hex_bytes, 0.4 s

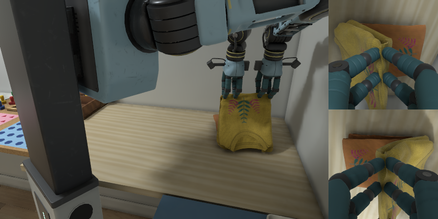R 355 277 815, 1 98 19, -5 19 -98, 0, tips 19 -5 129, 19 9 133, -19 7 131, -19 -9 131. L 233 278 823, 1 98 19, 5 -19 98, 0, tips 20 6 131, 19 -10 132, -19 -10 131, -19 6 131. Base. Camera 465, -1 38 93, 100 2 0

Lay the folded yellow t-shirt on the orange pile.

80067495F87A7FB7F9FEC8008008008008008008008008008008008008009929577877FE7F9FFF800800800800800800800800800800800800800800800
